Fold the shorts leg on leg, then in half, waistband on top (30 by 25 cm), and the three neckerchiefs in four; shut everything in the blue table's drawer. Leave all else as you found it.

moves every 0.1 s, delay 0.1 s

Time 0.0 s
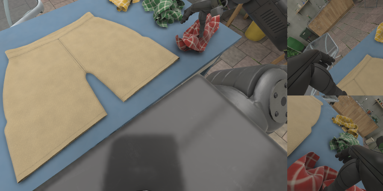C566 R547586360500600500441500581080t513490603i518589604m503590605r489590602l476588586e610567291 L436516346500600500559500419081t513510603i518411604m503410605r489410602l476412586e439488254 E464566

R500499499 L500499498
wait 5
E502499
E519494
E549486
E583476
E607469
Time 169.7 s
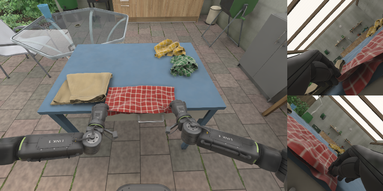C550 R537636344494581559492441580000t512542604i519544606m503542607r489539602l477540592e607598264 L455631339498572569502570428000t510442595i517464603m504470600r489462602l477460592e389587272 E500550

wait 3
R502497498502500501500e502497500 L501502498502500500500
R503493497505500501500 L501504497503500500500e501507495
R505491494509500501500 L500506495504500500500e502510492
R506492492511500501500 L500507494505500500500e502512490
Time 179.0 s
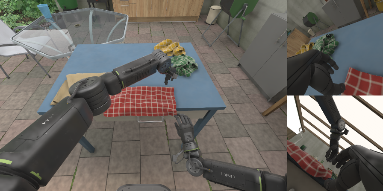C550 R540639325481538591492407537036t513515604i518563605m503564605r489564602l477566591e607604250 L535619374500600500435500424033t512483604i517438605m500438606r490437602l477436592e461572308 E500550

hold
hold
R500501500502500500500t500496500i500504500m500504500r500504500l500504500 L501501499t500504500i500496500m500495500r500497500l500496500
R500503500504500501500 L504503500500499500500
R500505501506501501500e491510497 L507505501500498500500e513496498
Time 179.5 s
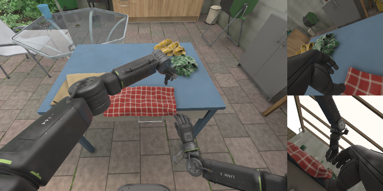C550 R540639325481537591492407536040t513513604i518565605m503566605r489566602l477568591e607604250 L535619374500600500435500424037t512485604i517436605m501435606r489436602l477434592e462572308 E500550

R500506501507501501500e489513495 L508506502r500499500e516495498
R499506503508502501500e486515495 L509508502501498500500e519496496
R499507504508502502500e485515497 L509509502501497500500
R499506506509502502500e483515499 L509512502
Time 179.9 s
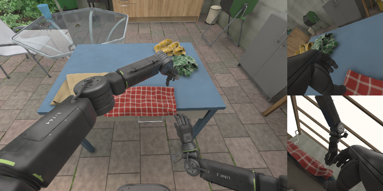C550 R540641326482529594494404528043t512512604i518567605m503568605r489568602l477570591e603608249 L538622375500600500437500422041t512487604i517434605m501433606r489434602l477432592e468570307 E500550

R499505507509501502500e483514500 L507513501500497500500
R500503509508501501500e485512501 L505514500500497500500
R499501511506501501500e487510502 L503515499500497500500
R499500514e488509501 L501517499
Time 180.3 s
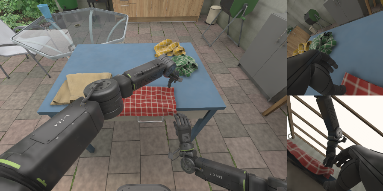C550 R540642329483519597497402519043t512511604i518567605m503568605r489568602l477570591e598613249 L540627376500600500440500420041t512487604i517434605m501433606r489434602l477432592e474572305 E500550

R499500517e489508500 L499517499
R499500519e488508500 L499516499
R499500519e489506504 L499516499
R498499518e491504507 L499515498
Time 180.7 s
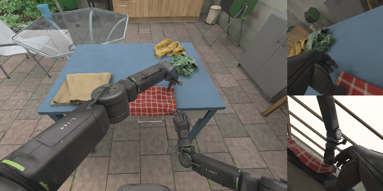C550 R540643335483517597497401517043t512511604i518567605m503568605r489568602l477570591e594615249 L541633376500600500441500419041t512487604i517434605m501433606r489434602l477432592e479574302 E500550

R499499516 L499512498
R499499511 L498507498
Lm500501499e504500497
Lm501501499
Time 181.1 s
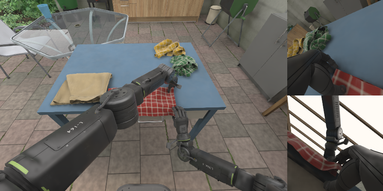C550 R540643340483517597497401517043t512511604i518567605m503568605r489568602l477570591e592616251 L541636376500600500441500419041t512487604i517434605m501433606r489434602l477432592e484574299 E500550

hold
Lm502501499
R499499499 Lm503502499
Lt500500501m502501500
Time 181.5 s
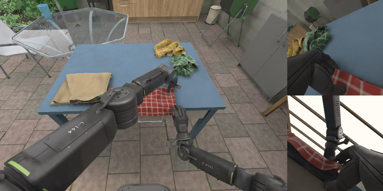C550 R540642341483517597497402517043t512511604i518567605m503568605r489568602l477570591e593616252 L541636376500600500441500419040t512487604i517434605m502434605r489434602l477432592e484573300 E500550

hold
Lm500499501
Rt500506500i500495500m500495500r500495500l500494500 Lt500495500i500505500m500504500r500505500l500505500
R499498499 L498500497
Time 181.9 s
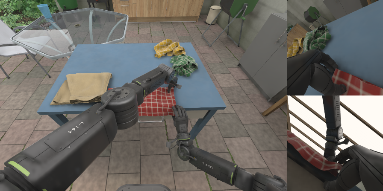C550 R540642341483517597497402517041t513513604i518566605m503567605r489567602l477568591e593616252 L541636376500600500441500419038t512486605i517435605m504435605r489435602l477433592e484573300 E500550

Ri500495500m500495500r500495500l500494500 L498500496t500495500i500505500m500505500r500505500l500505500
R499497499t500504500i500495500m500495500r500494500l500494500 L497500496t500495500i500505500m499505500r500505500l500505500
R500497500t500504500i500496500m500495500r500494500l500495500 L497500496t501495500m499505500r500505500l500505500
R500496500i500496500m500495500r500494500l500495500 L497500496t501494500i500505500m500505500r500505500l500505500
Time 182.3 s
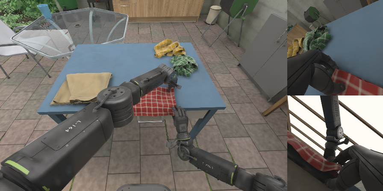C550 R540642341483517597497402517028t513519604i518559605m503560605r489559602l477560591e593616252 L541636376500600500441500419027t512481605i517442605m503442605r489442602l477440592e480574302 E500550

Rt500504500i500496500m500495500r500494500l500495500 L497500496t500494499i500505500m500505500r500505500l500505500
R499496499t500504500i500496500m500495500r500494500l500495500 Lt500494499i500505500m500505500r500505500l500505500
Rt500504500i500496500m500495500r500494500l500495500 L497500497t500494500i500505500m500505500r500505500l500505500
R499496499t500504500i500496500m500495500r500494500l500495500 L497500496i500505500m500505500r500505500l500505500
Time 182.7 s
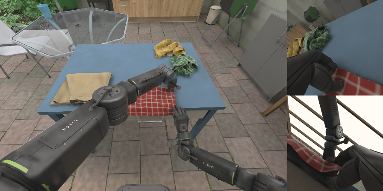C550 R540641341483518597497402517018t513523604i518555605m503554605r489552603l477554592e594615251 L540636375500600500441500419016t512476604i517448605m503448605r489448602l477447592e476575303 E500550

Rt500504500i500496500m500495500r500494500l500495500 L497500496t500495500i500505500m500505500r500505500l500505500
R499497499t500505500i500495500m500495500r500494500l500495500 L497500496t500494500i500505500m500505500r500505500l500505500
R499497499t500505500i500495500m500495500r500494500l500495500 L497500497t501494500i500506500m500505500r500505500l500505500
R499497499t500505500i500495500m500494500r500494499l500495500 L497501497t501493500i500506500m500505500r500505500l500505500
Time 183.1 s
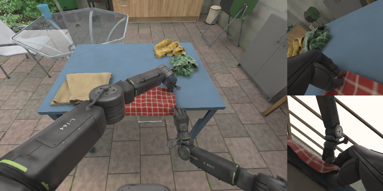C550 R540640340483517597497402517007t513528605i518549605m503548606r489544603l477547592e594615251 L540636374500600500441500419006t512472605i517453606m503454606r489455602l477453592e474575304 E500550

R499497499t500505500i500495500m500494499r500494499l500495500 L497501497t500492499i500507499m500506499r500505500l500505500
R500497500t500505500i500495500m500493499r500498499l500495500 L497501496t500491499i500507498m500507499r500505500l500505500
R500497500t500505500i500495500m501493499l500496500 L497501496t500494498i500504499m500502499r500504500l500504500
R500497500t500506500i500494499m501492499 Lt501487496i499507498m501504498
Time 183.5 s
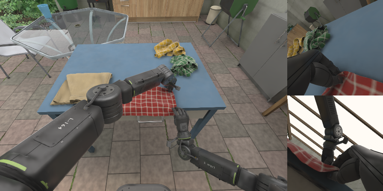C550 R540639341483517597497402517000t513532605i518545606m503545607r489541602l476541592e595615251 L539636374500600500441500419000t512469606i518456606m503457607r489460603l477459592e472575305 E500550

Rt500508499i500493498m501497498 L497501497t502482493i499511496m501506497
Ri499496499m500495498 Lt502480493i499512496m501507497
Rt501513496i498494498m500493497
R499499499t501518493i498490496m501491496r501499500
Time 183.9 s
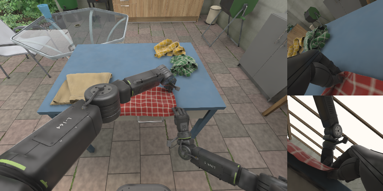C550 R540638341483517597497402517000t512532606i518544606m502544607r489541602l476540592e595615251 L539636373500600500441500419000t513468606i520457606m503457606r489461602l477460592e470575305 E500550

Rt502521492i499488496 Lt501480492
hold
hold
Rm500490496
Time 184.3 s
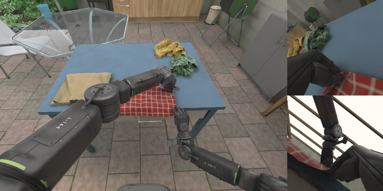C550 R540638340483517597497401517000t512533606i520542605m504543607r490540602l476540592e595615251 L539636373500600500441500419000t514468606i520457606m503457606r489462602l477460592e470575305 E500550

R499499500 L499500498
R499494500498499499500t502521492 L498495498
R499489500495498499500 L497489499
R498482499493497498500m502491495r500499500 L495482499
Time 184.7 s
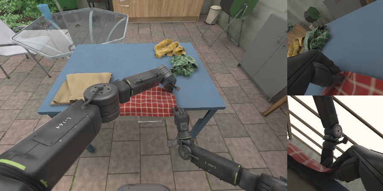C550 R540637340483519597496402519000t511533606i520541605m502542607r490540602l476540592e596614250 L538635373500600500441500419000t514468606i520456606m503458606r489462602l477460592e469575305 E500550

R496478498492497498500 L494477499
R494475497491496498500 L492474498
R493473498490496498500 L491474499
R492472498490494497500 L489473499501500499500
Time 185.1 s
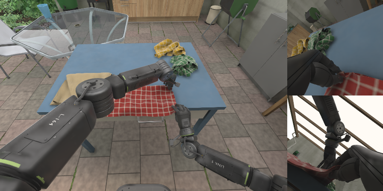C550 R538630340480530593494405529000t511534605i520541605m501542607r490539602l477540592e602609249 L536628373500600500441500419000t514468606i520456606m503458606r489462602l477460592e464571308 E500550

R490471499490492497500 L487472499
R487469499490491496500 L483471499501501499500
R484468499489490496500 L481470498501501499500
R481468498489489496500 L478471498501501499500
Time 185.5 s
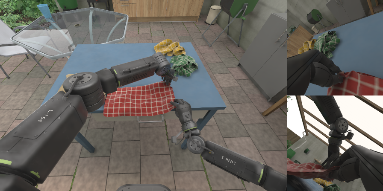C550 R535621340473542587487409540000t511534605i520541605m501542607r490539602l477540592e608604249 L532618373501600502440502420000t514468606i520456606m503458606r489462602l477460592e456568310 E500550

R478469498488488496500 L476472498501501499500
R476471499488488495500 L473475498501501499500
R474473499488488495500 L472479498501501499500m500506497
R472477499489487494500 L469482498502502498500
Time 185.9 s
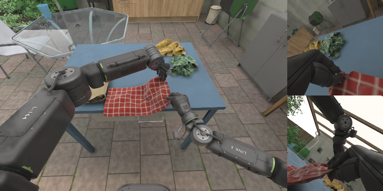C550 R527611340465555576476416550000t511534605i520541605m501542607r490539602l477540592e611598254 L524610373502600503440504420000t514468606i520456606m503458606r489462602l477460592e445565311 E500550

R469479498489486493500 L468483498
R467481498490486492500 L465484498502502498500m501506497
R465482498490486492500 L464486498502502498500
R463484499490486492500e492472544 L463487498502502498500
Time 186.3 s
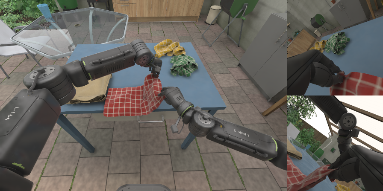C550 R516605339459566563462425554000t511534605i520541605m501542607r490539602l477540592e611591266 L513605373505600506438507422000t514468606i520456606m503459606r489462602l477460592e433563310 E500550

R462485499489486492500e488470546 L462489498502502498500
R461487499489486493500e484470545 L462491498501502499500
R462490499490486493500e481470543 L463494498501502499500
R462493499491487492500 L464496498501502499500
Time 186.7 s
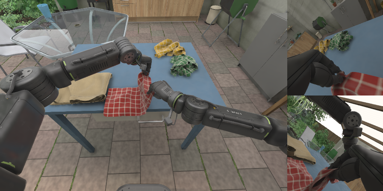C550 R504602339456576548447435555000t511534605i520541605m501542607r490539602l477540592e607582280 L501602372506600507436510423000t514468606i520456606m503459606r489462602l477460592e422563307 E500550

R463496499491488492500 L466499498502502499500
R464499499492489491500t504520493 L467501499502503499500
R466501498493490491500 L469504499502503498500
R467503498493490491500 L470506499
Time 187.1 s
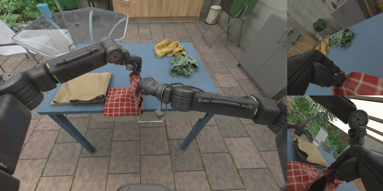C550 R492601339459584535434446553000t510535605i520541605m501542607r490539602l477540592e598573293 L490602372508599509434512426000t514468606i520456606m503459606r489462602l477460592e413564303 E500550

R468505498494491492500 L472507498501502499500
R470506499494491492500 L473507498501502499500
R471507498495492493500 L475508498501503499500
R473508498495493493500e471479519 L477509499
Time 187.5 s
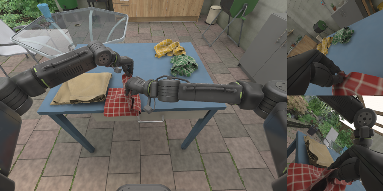C550 R482604338464590525425456549000t510535605i520541605m501542607r490539602l477540592e589566301 L481604372510599510433514427000t514468606i520456606m503460605r489462602l477460592e407566299 E500550

R475509498496494494500e470480517 L479509499501502499500
R478508498496494494500e473482514 L482509499t500479492
R482508498496495495500e476487511 L485508499501501499500
R488505498e484491507 L490505499
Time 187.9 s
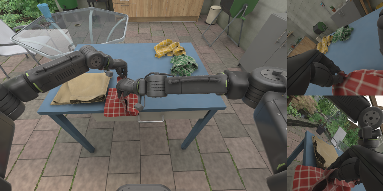C550 R475607338469593518418464545000t510535605i520541605m501542607r490539602l477540592e580561306 L475608372511599511432516429000t514468606i520456606m503460605r489462602l477460592e403568296 E500550

R494503498499498499500
hold
hold
R501499498
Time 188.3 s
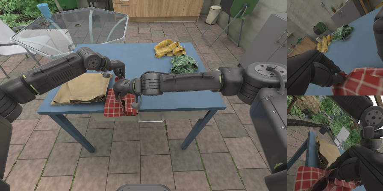C550 R473608338470594517417466544000t510535605i520541605m501542607r490539602l477540592e578559307 L473608372512599511431516429000t514468606i520456606m503460605r489462602l477460592e402568295 E500550

hold
Re500508499
Re502524496
Re503541492
R501500498e502552488
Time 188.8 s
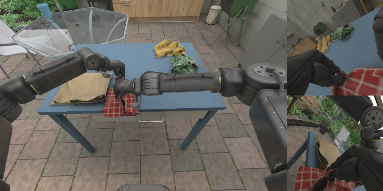C550 R473608338470594517417466544000t510535605i520541605m501542607r490539602l477540592e578565306 L473609372512599511431516429000t514468606i520456606m503460605r489462602l477460592e402568295 E500550

Re499556485
Re494556483
R501501498501501499500e491551483 L501500500501501500500
R501501498505502496500e490535488 L499501500
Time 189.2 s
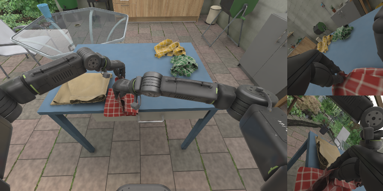C550 R472608338470594516417466544000t510535605i520541605m501542607r490539602l477540592e577582301 L473609372512599511431516429000t514468606i520456606m503460605r489462602l477460592e402568295 E500550

R499500497509502493500 L497502500502502499500
R498500497512503491500 L495502499502502498500
R497501497514503490500 L494502499502503498500
R496501496515503489500 L494503499502503498500
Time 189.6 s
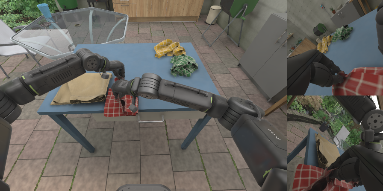C550 R472608338476594524416468543000t510535605i520541605m501542607r490539602l477540592e574586300 L472609372513598512430518430000t514468606i520456606m503460605r489462602l477460592e401569294 E500550

R496502497515503489500 L494504499502503498500
R496502496516503488500 L495504499502503498500
R496503497517503488500 L494504499502504497500
R495502496517504487500 L494504499502504497500
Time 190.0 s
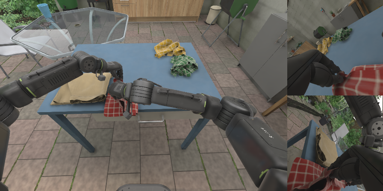C550 R471609338491590543412473540000t510535605i520541605m501542607r490539602l477540592e568587302 L470611372516598514428521434000t514468606i520456606m503460605r489462602l477460592e399570292 E500550

R495503497517504487500 L493505499502504497500
R494503496518504486500 L493505499503503498500i496513495
R494504497518503486500 L493505499503504498500
R494505497519503486500 L494505499503504498500
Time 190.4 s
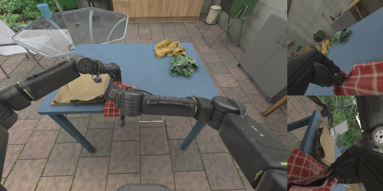C550 R469610338507580560410479538000t510535605i520541605m501542607r490539602l477540592e561587303 L467612372520597516426525438000t514468606i519456606m503460605r489462602l477460592e398572291 E500550

R494505497519503486500 L494506499502504497500
R493506496519503486500 L494506499502504497500
R492506496519503486500e473537479 L493506499502504497500
R493507496519504485500e473556463 L493506499503504497500
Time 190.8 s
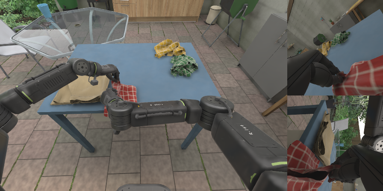C550 R467611338521563575408485538000t510535605i520541605m501542607r490539602l477540592e554590302 L465615372524596517424529442000t513468606i517456606m503460605r489462602l477460592e397575289 E500550

R494509496519504485500e474558458 L493507499503504497500
R495509497520505485500e476542464 L494506499503504497500
R495510497520504485500e479530470 L494507499502504498500
R494510498520504485500e480521476 L495507499502504498500
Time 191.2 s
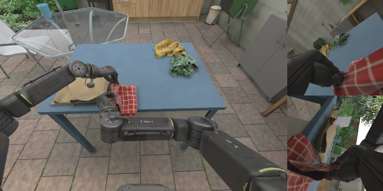C550 R465613337533541585408493539000t510535605i520541605m501543607r490539602l477540592e545606290 L463617372528594519423533446000t513468606i517456606m503460605r489462602l477460592e397578288 E500550

R494510497520503484500e482518478 L495507499502504498500
R493510497520503485500e482517477 L495507499502504497500
R493510497519503485500e483516476 L495508499502504497500
R493510498516501485500e486514478 L495507499502503497500
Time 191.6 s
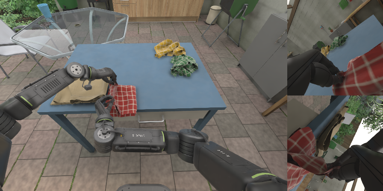C550 R463616337542515590409500542000t510535605i520541605m501543607r490539602l477540592e539612282 L461619372532593519421537451000t513468606i517456606m503460605r489462602l477460592e398581287 E500550

R494510498512500485500e490510483 L495508499502503497500
R494511498506497485500 L495508500502503498500
R495512498502496485500 L496508500502504498500
R495513498500495485500 L496508500501504498500
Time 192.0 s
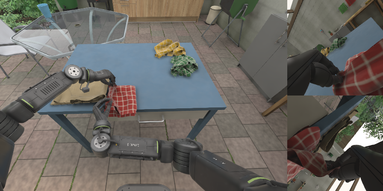C550 R461619337542496591410510542000t510535605i520541605m501543608r490539602l477540592e537614278 L459622372535592519421540454000t513468606i517456606m503460605r489462602l477460592e399584286 E500550

R495514498499495486500 L497508500501504498500
R494515498499495486500 L496508500501503498500
R494516498499495486500 L497508500502503498500
R495516498499495487500 L497507499502503498500
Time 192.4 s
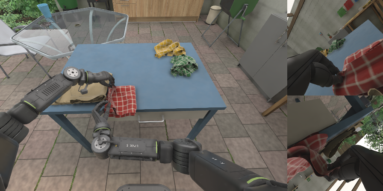C550 R458623337536490593411525537000t510535605i520541605m501543608r490539602l477540592e536614279 L458625372538590519420543458000t513468606i517456606m503460605r489462602l477460592e401586286 E500550

R495516498499495487500 L497508499502503498500
R495516498499495488500 L497507500501503498500
R495515498499496488500 L498507500501503498500
R495514498499496489500 L498507500501503498500
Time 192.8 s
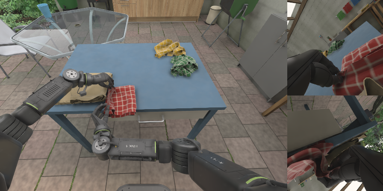C550 R456629337529486595413539532000t510535605i520541605m501543608r490539602l477540592e535613279 L456628372541589519420546462000t513468606i517456606m503460605r489462602l477460592e402588286 E500550

R497512499499497491500 L498505499
R498508499499498494500 L499503499501502499500
hold
hold
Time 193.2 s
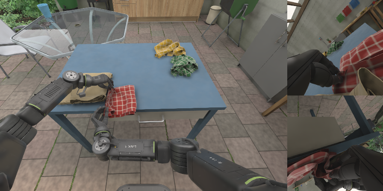C550 R455632337524484596417547529000t510535605i520541605m501543608r490539602l477540592e534613279 L456630372544588518419547464000t513468606i517456606m503460605r489462602l477460592e404590287 E500550

hold
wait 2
R501499498 L502499499
R502499498 L503499500
hold
